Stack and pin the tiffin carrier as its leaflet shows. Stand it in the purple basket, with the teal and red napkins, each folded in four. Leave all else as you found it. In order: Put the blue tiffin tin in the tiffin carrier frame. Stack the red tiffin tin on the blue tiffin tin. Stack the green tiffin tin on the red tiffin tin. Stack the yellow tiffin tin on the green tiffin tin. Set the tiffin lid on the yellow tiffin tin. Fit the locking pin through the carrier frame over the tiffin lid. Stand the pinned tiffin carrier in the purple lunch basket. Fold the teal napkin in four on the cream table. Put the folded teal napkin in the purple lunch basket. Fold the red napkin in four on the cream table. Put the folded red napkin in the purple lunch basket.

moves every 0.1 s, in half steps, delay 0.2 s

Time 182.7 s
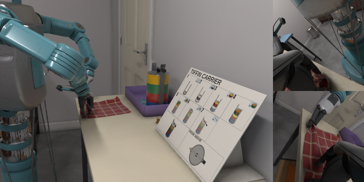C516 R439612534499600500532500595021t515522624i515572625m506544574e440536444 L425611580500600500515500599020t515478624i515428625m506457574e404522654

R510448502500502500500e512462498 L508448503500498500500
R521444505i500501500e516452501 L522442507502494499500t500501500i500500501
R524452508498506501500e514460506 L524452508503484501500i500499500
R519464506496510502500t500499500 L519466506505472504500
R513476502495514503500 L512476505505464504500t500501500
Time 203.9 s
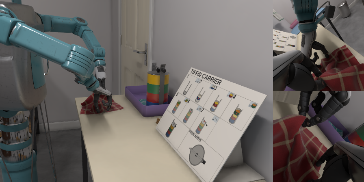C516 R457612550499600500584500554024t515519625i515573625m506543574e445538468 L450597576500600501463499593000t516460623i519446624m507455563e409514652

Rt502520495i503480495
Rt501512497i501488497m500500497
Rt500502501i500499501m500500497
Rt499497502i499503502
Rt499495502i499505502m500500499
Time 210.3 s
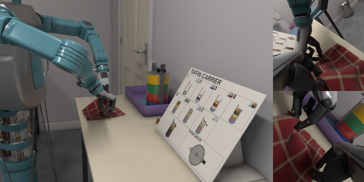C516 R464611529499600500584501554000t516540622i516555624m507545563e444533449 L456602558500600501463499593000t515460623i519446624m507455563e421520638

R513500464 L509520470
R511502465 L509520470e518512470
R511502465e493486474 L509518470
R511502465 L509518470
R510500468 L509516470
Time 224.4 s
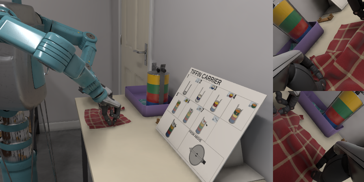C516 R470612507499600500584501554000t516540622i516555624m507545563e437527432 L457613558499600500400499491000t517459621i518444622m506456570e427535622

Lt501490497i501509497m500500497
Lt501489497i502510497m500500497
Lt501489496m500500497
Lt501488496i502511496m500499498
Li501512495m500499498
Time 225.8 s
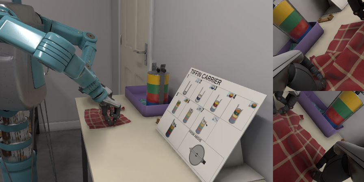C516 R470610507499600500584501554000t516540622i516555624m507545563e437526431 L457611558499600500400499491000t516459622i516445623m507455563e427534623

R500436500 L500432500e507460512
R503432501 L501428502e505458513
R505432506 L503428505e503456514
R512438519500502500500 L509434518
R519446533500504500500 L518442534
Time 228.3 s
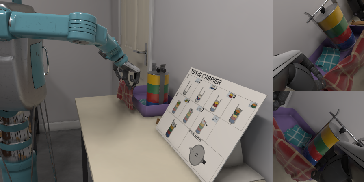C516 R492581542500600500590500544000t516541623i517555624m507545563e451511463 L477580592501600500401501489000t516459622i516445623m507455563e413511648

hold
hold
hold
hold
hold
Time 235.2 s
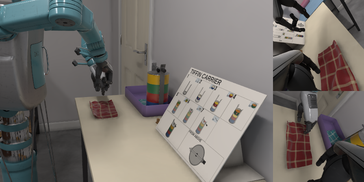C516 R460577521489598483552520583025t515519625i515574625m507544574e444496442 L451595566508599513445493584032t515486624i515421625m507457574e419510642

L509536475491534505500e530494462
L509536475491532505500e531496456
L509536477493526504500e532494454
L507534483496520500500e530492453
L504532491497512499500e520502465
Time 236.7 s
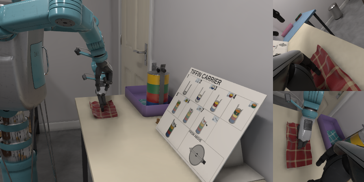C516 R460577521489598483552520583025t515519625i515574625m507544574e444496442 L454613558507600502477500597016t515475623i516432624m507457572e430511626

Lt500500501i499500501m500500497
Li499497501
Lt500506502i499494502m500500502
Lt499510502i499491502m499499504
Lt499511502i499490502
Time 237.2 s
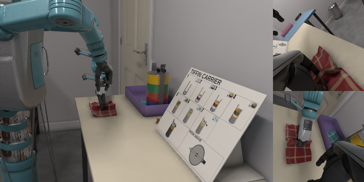C516 R460577521489598483552520583025t515519625i515574625m507544574e444496442 L454613558507600502477500597005t516468623i516438623m507457568e430512626

Lt500510501i499491501m500500502
Lt500508501i499492501m500500502
Lt500507500i499493501m500500502
Li499494501
Lt501498500i500498500
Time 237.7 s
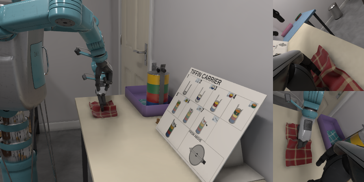C516 R460577521489598483552520583025t515519625i515574625m507544574e444496442 L454612558507600502478500597022t515479624i515428625m506456573e430511626

Lt501489499i501507499m500500499
Lt502481497i502514497m500500497
Lt502478495i502518496
Li502514497m500500497
Lt501490497i501509498m500500497
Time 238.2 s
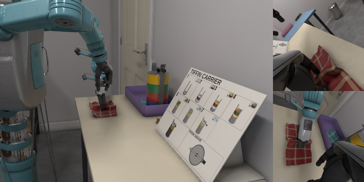C516 R460577521489598483552520583025t515519625i515574625m507544574e444496442 L454613558507600502477500597007t515468623i516437623m506456572e430511626

Lt500496500i500504500m500500497
Lt501493498i501507498m500500497
Lt500494499i500505499m500500497
Lt501492498i501508498m500500497
Lm500500497
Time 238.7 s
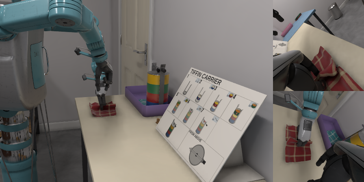C516 R460577521489598483552520583025t515519625i515574625m507544574e444496442 L454613558507600502478500597000t516460621i517444622m506456567e430512626

Lt501489497i501510497m500500497
Lt501488496i501511496m500499498
Li502512496
Lt502487495i502512495
hold
hold
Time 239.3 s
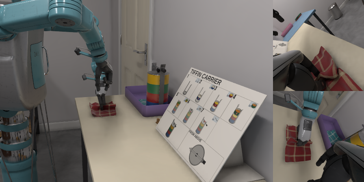C516 R460577521489598483552520583025t515519625i515574625m507544574e444496442 L454613558507600502478500597000t515459622i516445623m506455563e430512626

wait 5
L499502503
L501484502500496500500e492496515
L501462502500490500500e483494532
L500442500497486499500e475486543
L499430503497484499500
L503428505496480497500
L506432511495474498500
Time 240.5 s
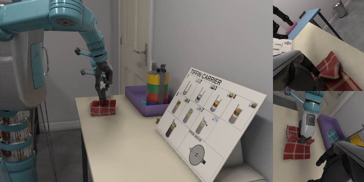C516 R460576521489598483552520583025t515519625i515574625m507544574e444496442 L454602558507600501468501595000t515459622i516445623m506455563e426509634

L508440519493468499500
L511450526495466498500
L514462531495466498500
L515472533494466497500
L516478535494464497500
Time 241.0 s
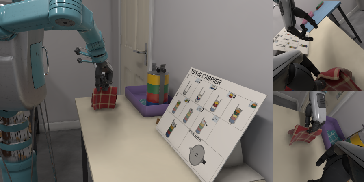C516 R460577521489598483552520583025t515519625i515574625m507544574e444496442 L456587563509600499446506584000t515459622i516445623m506455563e417509644

L517480536494464497500
L517482536494466497500
L515486537494466497500
L516490539495464498500e477508517
L518490538493464499500e481506512
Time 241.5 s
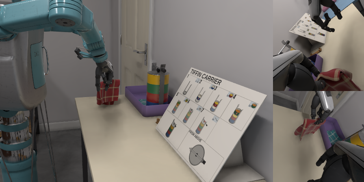C516 R460577521489598483552520583025t515519625i515574625m507544574e444496442 L460582572512599496422512562000t514459622i516445623m506455563e408513652

L518492538494466497500e481506512
L518494538494466497500
L518496538494464497500
L517498541495464498500
L519498540495466498500
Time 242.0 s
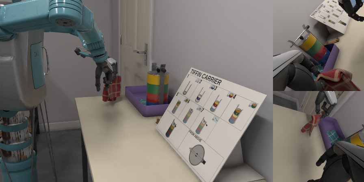C516 R460576521489598483552520583025t515519625i515574625m507544574e444496442 L466579584516599495406517529000t514459622i516445623m506455563e402516656

L519500540494466497500
L519500540494464497500
L517500541495464498500
L519500540496464497500
L518502538495466496500
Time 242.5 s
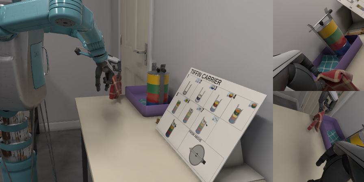C516 R460577521489598483552520583025t515519625i515574625m507544574e444496442 L470579593519598495402519499000t514459622i516445623m506455563e400518657

L516500535494470497500e502500499
L513500529495474498500
L507500517497484499500
L503500505
hold
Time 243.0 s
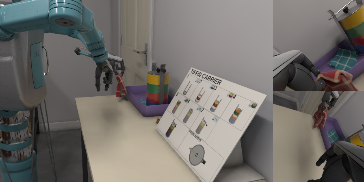C516 R460577521489598483552520583025t515519625i515574625m507544574e444496442 L475579603523597496407521471000t514459622i516445623m506455563e400520657

hold
hold
hold
hold
hold
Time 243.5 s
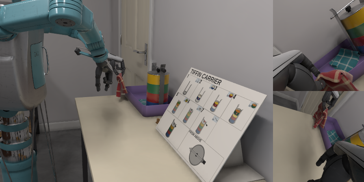C516 R460577521489598483552520583025t515519625i515574625m507544574e444496442 L475579603523597496407521470000t514459622i516445623m506455563e400520657

hold
hold
hold
hold
hold
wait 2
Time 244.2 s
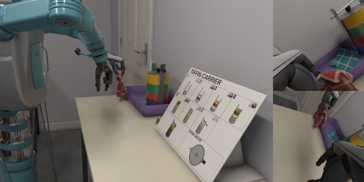C516 R460577521489598483552520583025t515519625i515574625m507544574e444496442 L475579603523597496407521470000t514459622i516445623m506455563e400520657

L519506506
L541512513
L556518516
L562520519
L562524519
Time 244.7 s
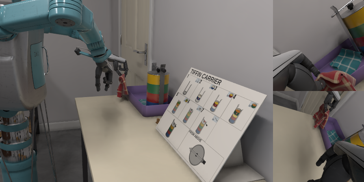C516 R460577521489598483552520583025t515519625i515574625m507544574e444496442 L480581604523597496407521470000t514459622i516445623m506455563e402520656

L561528518e531506477
L558532517
L554534517
L549540515
L549538515
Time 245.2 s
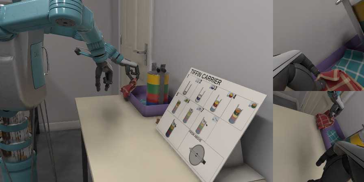C516 R460577521489598483552520583025t515519625i515574625m507544574e444496442 L498589609523597496407520471000t514459622i516445623m506455563e411523649

L549540515
L548540513
L543538513502500499500
L541534513e526514464
L537536510
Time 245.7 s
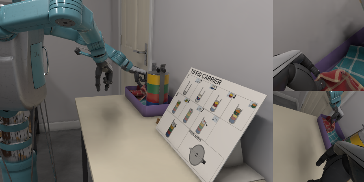C516 R460577521489598483552520583025t515519625i515574625m507544574e444496442 L511600613523597496407521471000t514459622i516445623m506455563e418529640

L535534511
L530532509
L524524508
L514514504
hold
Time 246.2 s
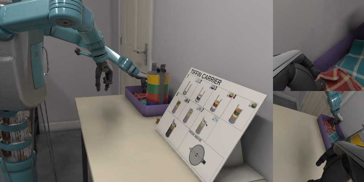C516 R460577521489598483552520583025t515519625i515574625m507544574e444496442 L520608616523597496407521471000t514459622i516445623m506455563e424534629

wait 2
Lt503489496i502510496
Lt502500500i500500499m500502503
Lt501513502i499489502m500500506
Lt501517502i499485502m500501507
Lt500517502i499486502
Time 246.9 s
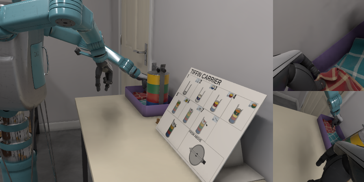C516 R460577521489598483552520583025t515519625i515574625m507544574e444496442 L520609616523597496407521471000t514459622i517444623m506456564e424535629

Lt500509501i499493501m500500502
Lt500503500m500500502
Lm500500502
Li500501500m500500502
Lm500500502
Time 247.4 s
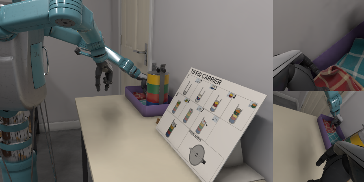C516 R460577521489598483552520583025t515519625i515574625m507544574e444496442 L520609616523597496407521471019t515477624i515429626m507457572e424535629

L503492501m500500502
L503476501
L500460500
L495452498
L486442496e488460533
L471432493e480452544
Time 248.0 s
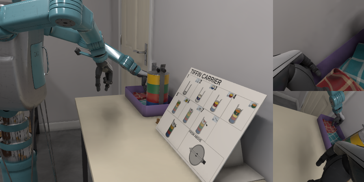C516 R460577521489598483552520583025t515519625i515574625m507544574e444496442 L520603616523597497407521471019t515477624i515429626m507457574e424532631

L455424487501504502500
L443426482501510502500
L435436480501518502500t500502500i500498499
L428448479504526503500
L425460478506532503500t500503500i500497500
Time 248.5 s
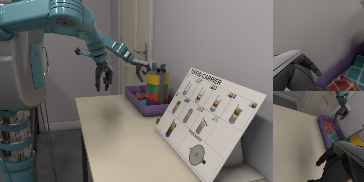C516 R460577521489598483552520583025t515519625i515574625m507544574e444496442 L508583612523597496405521477019t515477624i515429625m507457574e414519646

L427470477506534503500e452466541
L430476478506536503500t500503500i500498500
L431478480505536504500
L432478482505534504500t500503500i500498500
L432478479506534503500
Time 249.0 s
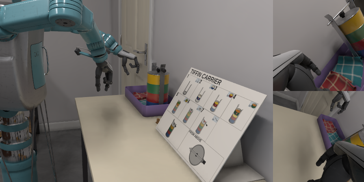C516 R460577521489598483552520583025t515519625i515574625m507544574e444496442 L491575607520598495402521505024t515480624i515426625m507457574e404513655

L442482481505530504500i500498500
L457486487504522503500
L473492492501514502500i500499500
hold
L497500499500502500500
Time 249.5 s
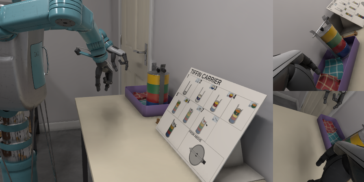C516 R460577521489598483552520583025t515519625i515574625m507544574e444496442 L475570603517598495407518531028t515483624i515424625m507457574e393508661

hold
hold
hold
hold
hold
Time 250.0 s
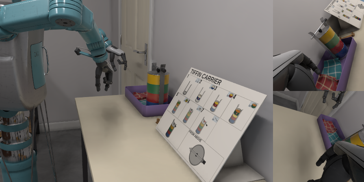C516 R460577521489598483552520583025t515519625i515574625m507544574e444496442 L475570603517598495407518532028t515483624i515423625m507457574e392508661

hold
hold
hold
hold
hold
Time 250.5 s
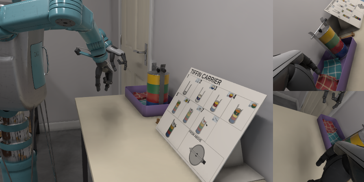C516 R460577521489598483552520583025t515519625i515574625m507544574e444496442 L475570603517598495407518532028t515483624i515423625m507457574e392508661

done
